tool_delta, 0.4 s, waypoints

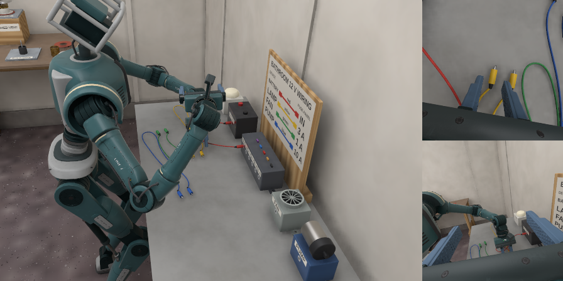R -17 545 1112, -10 7 99, 99 -5 10, 110. L -16 915 1336, 11 89 -44, -96 -1 -26, 32. Base. Camera 957, 2 56 83, 100 -3 0

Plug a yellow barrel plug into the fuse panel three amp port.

R500500500 L499500528499500500500 B500500500
